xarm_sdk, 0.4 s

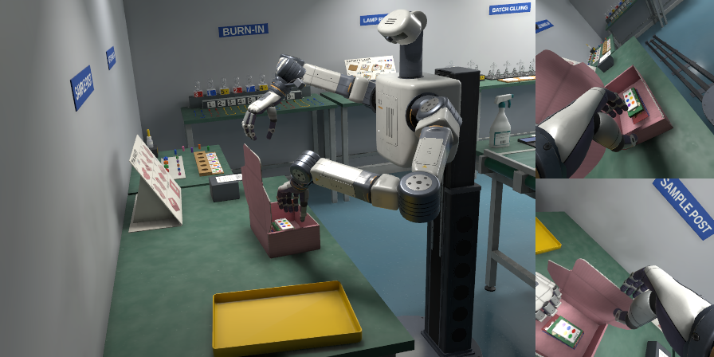R 543 -21 1152, 10 2 -99, 98 19 10, 36, tips 15 22 124, 21 72 125, 4 72 125, -12 73 122, -27 75 109. L 471 121 934, 1 -11 -99, -12 99 -11, 49, tips 15 -15 125, 21 -78 125, 4 -79 125, -12 -78 121, -28 -81 109. Base. Camera 815 1592 1544, -16 -94 -31, -98 19 -7
right.set_servo_cartesian([542.9, -20.7, 1152.1, 174.1, -0.3, 101.3])
right.set_gripper_position(315)
right.move_thumb(15.5, 21.6, 123.8)
right.move_index(21.1, 72.0, 125.1)
right.move_middle(3.8, 72.3, 125.1)
right.move_ring(-12.4, 72.8, 121.6)
right.move_little(-27.1, 74.9, 109.3)
left.set_servo_cartesian([470.5, 121.3, 933.8, -173.6, -0.1, -172.9])
left.set_gripper_position(432)
left.move_thumb(15.2, -14.8, 124.6)
left.move_index(20.8, -78.3, 125.4)
left.move_middle(4.1, -78.8, 125.2)
left.move_ring(-12.5, -78.5, 121.3)
left.move_little(-28.0, -80.9, 109.2)
base.move(0.0, 0.0, 0.0)

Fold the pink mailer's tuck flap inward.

right.set_servo_cartesian([574.6, 10.3, 1141.2, 179.6, 0.0, 94.6])
right.set_gripper_position(313)
right.move_thumb(15.6, 21.4, 123.8)
right.move_index(21.0, 71.5, 125.1)
right.move_ring(-12.4, 73.7, 121.6)
right.move_little(-27.2, 74.8, 109.3)
left.set_servo_cartesian([470.2, 124.1, 860.5, -173.3, 0.0, -175.8])
left.set_gripper_position(430)
left.move_thumb(15.3, -14.7, 124.6)
left.move_index(20.7, -78.5, 125.4)
left.move_middle(4.1, -79.1, 125.1)
left.move_ring(-12.5, -78.6, 121.3)
left.move_little(-27.9, -81.1, 109.2)
